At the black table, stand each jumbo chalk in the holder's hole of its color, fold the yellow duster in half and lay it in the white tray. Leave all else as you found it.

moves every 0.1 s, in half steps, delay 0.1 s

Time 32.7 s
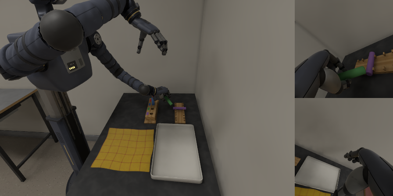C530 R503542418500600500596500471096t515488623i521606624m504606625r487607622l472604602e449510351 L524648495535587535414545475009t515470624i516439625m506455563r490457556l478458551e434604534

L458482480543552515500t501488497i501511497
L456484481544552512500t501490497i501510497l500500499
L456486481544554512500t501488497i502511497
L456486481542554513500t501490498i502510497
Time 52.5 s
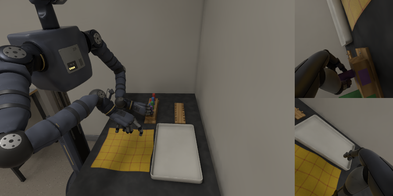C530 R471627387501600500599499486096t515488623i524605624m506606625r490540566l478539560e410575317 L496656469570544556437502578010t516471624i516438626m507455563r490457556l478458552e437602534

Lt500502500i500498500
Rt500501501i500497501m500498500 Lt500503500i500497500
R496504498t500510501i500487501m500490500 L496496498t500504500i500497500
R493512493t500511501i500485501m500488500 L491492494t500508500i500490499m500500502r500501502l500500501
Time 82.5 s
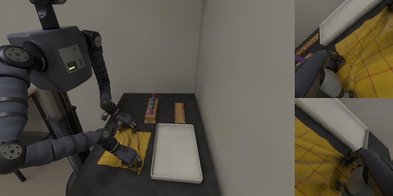C530 R470669374500600499600499491055t515514624i524585626m506583625r490540564l479540558e400584319 L457669434501600500400501509079t515500625i523405626m506408625r490460564l479461558e408616515

R500502500t500489500r500500502 Lm500502500
Rt500490500l500499501 L493502500
Ri500499500
R502500499t500498500m500502500 L496500501
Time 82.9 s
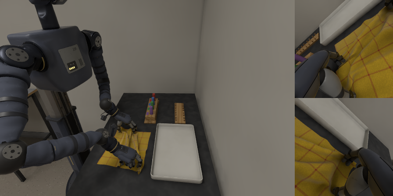C530 R469669374500600499600499491068t515503624i524587625m506585625r490540566l478539559e400584319 L456669435501600500400501509080t515501625i523405626m506407625r490460564l479461558e407616515

R502496499 L497496499
R500488500t500502500i500499500 L500490500
R496480501t500504500 L504482499t500503500i501498500m500494500r500500502l500500501
R485476503t500501500i500504500m500504500 L509476499t500496500i501503500m500501500
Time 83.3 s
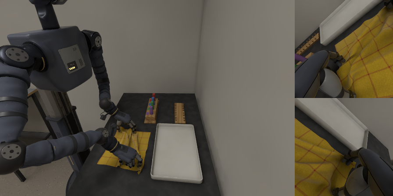C530 R469666374500600499600500491066t515505624i524586625m506586625r490540566l478539559e400583319 L456666435501600500400501509083t515502625i524404626m506406625r490460565l478461559e407616515

R473476503 L518476498t500496500e518500498
R464482504 L524482496t500496500m500504500
R460490505 L528488496t500497500i500503500
R462496503 L525494498t500495500m500503500r500500499
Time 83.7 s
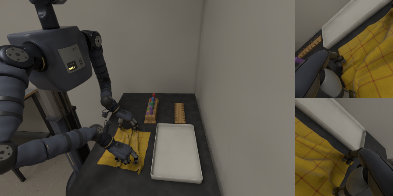C530 R462663375500600499600499491071t515504624i524590625m506590625r490540566l478539559e395582316 L460663434501600500400501509074t515498625i524408626m506410625r490460566l478461559e410616514

R471498502 L519498500t500499500i500501500m501500500r499500500
R484500501 L509502499t500495500i499502500m500503500r500500499
L504502499t500501500i500501500m500499500r500500501
hold
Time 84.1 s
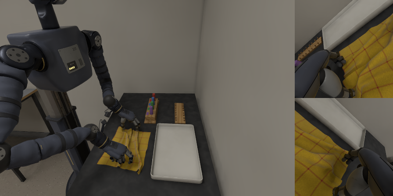C530 R458663375500600499600500491071t515504624i524590625m506590625r490540566l478539559e393582316 L463663434501600500400501509068t515494625i524411626m506412625r490460566l478461559e412616513

Lm500498500
hold
R501500502t500505500i500495500m500495500 Lt500494500i500506500m500508500
R504502502502500499500 L502500499t500490500i500510500m500512500r500500499
R507502503t500505500i500495500m500495500 L503500498502502499500t500490500i500510500m500512500
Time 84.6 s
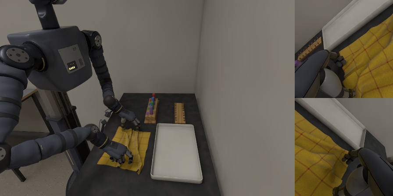C530 R458663375500600499600500491066t515506624i524587625m506588625r490540566l478539559e393582316 L463663434501600500400501509064t515493625i524414626m506414625r490460567l478461559e412616513

R508502505t500504500i500495500m500495500 L507502496t500491500i500511500m500512500
R509504506t500502500i500499500m500499500 L507504496t500491500i500507500m500505500
R510506508t501511500i500495500m500495500r500501498l501500499 L508506497t500492500i500506500m500505500
R509506506t500502500i500498500m500498500r500501500l501500500 L506506498t500498499i500504499m500503499
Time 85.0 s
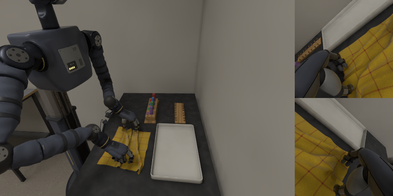C530 R461664377501600500600499491055t515512624i524582625m506583625r490540566l479539559e394583317 L465664433501600500401501510038t515480625i524426626m506427625r490460566l478461559e413617512

R508508505t501513499i499492500m500493499r500500498l500500499 L505508497t501490497i499509498m500508498r500499498l501500499
R507510503t499497500i500501500m500501500r500500501l500500501 L503510498t500497499i500503499m500502499r500499500l501500500
R504512502m500501500e507502503 L502512499t501489498i499505499m500504499r500500499l500500499
R500512500i501503500e506502501 L500512500t499504501i500496501m500496501r500500501l500500501
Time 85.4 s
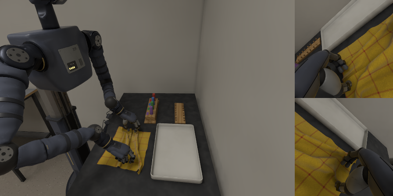C530 R462665377501600500600499491046t515518624i523579625m506579625r490540565l479539559e396584318 L466665433501600500401501510027t515474623i524432624m506432624r490459565l479460559e413617512

R500512500t500497500i500501500e502504503 L500512500i500497501m500497501
R498512501e499504503 L498512501r500500501
R498510501 L498510501
R500508500 L500508500
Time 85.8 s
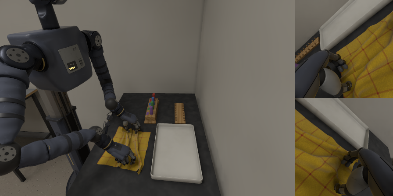C530 R462668377501600500600499491053t515513624i524581625m506581625r490541566l479539560e396585319 L465668433501600500401501510033t515477624i523430625m506429625r490460566l479460559e413617512

R500506500 L500506500
R500504500t500492500i500507500m500507500 L500504500t500508500i500492500m500492500
R496504501t500488500i500511500m500511500 L496502501t500516500i500482500m500482500
R494504502t500486500 L494502502t501524500i500474499m500474500
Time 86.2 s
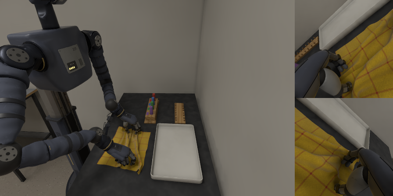C530 R462669377501600500600499491058t515512624i523584626m506584625r490541566l479539560e396585319 L465669433501600500401501510039t515481624i523427625m506426625r490460566l479460559e413617512

R491504501t501486499 L494502502t501522499i500476498m500476499
R490504499t501488499 L494502502t501517499i500485498m499482499
R490502499t501490499 L496502501i500494500
R490502499 L496500501t500500501i500502501
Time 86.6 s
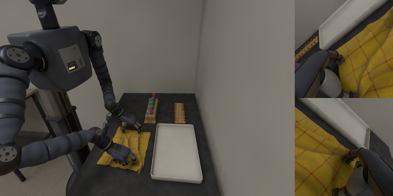C530 R461669378501600500600499491079t515498624i524592625m506593625r490541566l479539560e395585319 L464669433501600500401501510090t516505624i523401624m506400624r490460566l479460559e412617512

R491502501t499500500 L493500500t500483502i500512502m500509501r500500498l500500499
Rt500513501i500495500m500494500r500500499l500500499 L493502500t500471500i500518501m500517501r500500497l500500497
R496502501t500524501i500490501m500489500r500500497l500500497 L493502500t501466498i499518500m500520500
Rt501532499i499486500m500485499 L494502502t502471497i499513499m500514499r500500497
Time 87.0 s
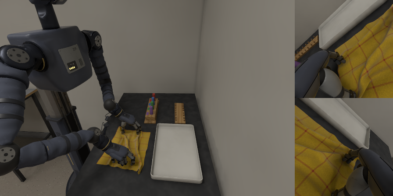C530 R459669378501600500600499491075t515500624i523589625m506591625r490541566l479539559e394585319 L462669433501600500401501510065t515492625i523415626m506410625r490460564l479460557e411617512

Rt501524499i499490500m500490499r500500497l501500497 L497504502t502479495i500513498m500513498r500500497l501499498
Rt501514499i500494499r500500497l501501498 L496502501t500492498i500511499m500511499l501499498
Rt501509498i500494499m500495500l501501498 L494502499t499501500r500500497l501499498
Rt500505499r500500497l500500498 L494500499t499505502i500503500m500504501l500500498
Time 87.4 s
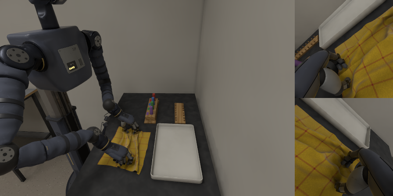C530 R459669378500600500600500491047t515516625i523577625m506579624r491540562l479540555e394585318 L461669433501600500401501510024t516467621i523430624m506426623r490460561l479460555e410617513

Rt500504500i500497500l500500498 L496500501r500499497l500500498
Rt500502500i501498500m500498501r499501498 Lt500504501
Rt500502500 L498502501t500503501i501501501r499499500
Rr499501501l500500501 L500502500t500503501i501500501r499500502l500500502
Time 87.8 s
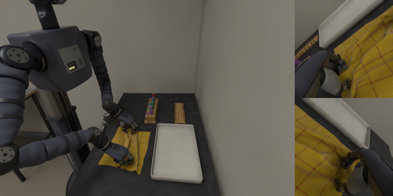C530 R459669378500600500600500491041t515518624i524573625m506574625r490541559l479540553e394585319 L460669433501600500401501510028t516472623i523432625m506427625r490459558l479459553e410617513

Rt500502500m500499500r500500502l500500502 Lr500500503
Rr500500503l500500503 Lr500500503l500501503
Rt500501500r500500503 Lr500500503
Rl501499502 Lt499503500l501501502
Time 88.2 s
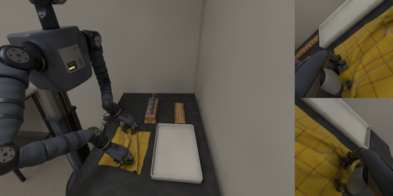C530 R459669378500600500600500491041t515517624i524573625m506574625r490541563l478540557e394585319 L460669433501600500401501510028t516473624i524432625m506428625r490459562l478460556e410617513

R502504499t500499500i500502500m500501500r500500502 Lt499504501i500498501m501499501r500500502
Rt500493501i500510501m500509501l500500501 Lt499514502i500488502m501491502r500500502l501500502
Rt500484501i500519501m500519501r500500502l500500502 Lt500524501i500477501m500481501r500500502l500500502
Rt500481500i500521500m500521500r500500502 L500504500t500527500i500473499m500478500r500500502
Rt500479499m500518499 Lt500524499i500476498m500480499l500500502
